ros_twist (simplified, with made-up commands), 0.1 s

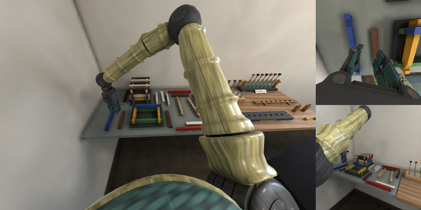R 756 -7 100, 0 -1 -100, -70 -72 0, 38. Base. Head -26 41. Camera 126 -38 621, 68 -33 -66, -44 -90 0

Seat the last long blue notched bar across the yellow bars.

twist: {linear: {x: 0.017, y: 0.117, z: -0.051}, angular: {x: 0.07, y: 0.00, z: 0.73}}
gripper: {position: 0.038}
cmd_vel: {linear: {x: 0.000, y: 0.000}, angular: {z: 0.00}}
head: {pan: 0.00, tilt: 0.00}
